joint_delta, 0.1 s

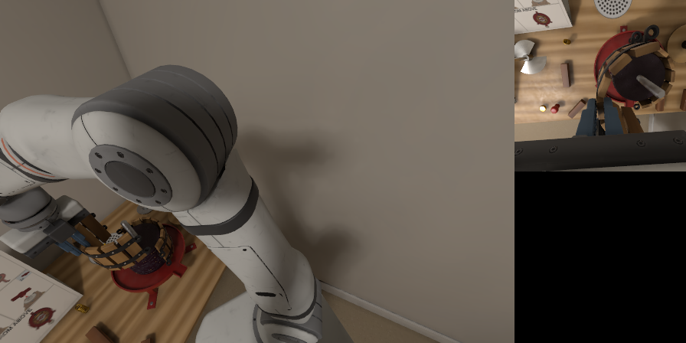R joints -50 16 99 0 65 11, 378 384 324, 0 0 -100, 63 -78 0, 10. Torso joints 508. Base. Camera -3 112 765, 65 -34 -68, -46 -89 0

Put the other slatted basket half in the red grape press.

R499514528499459502490
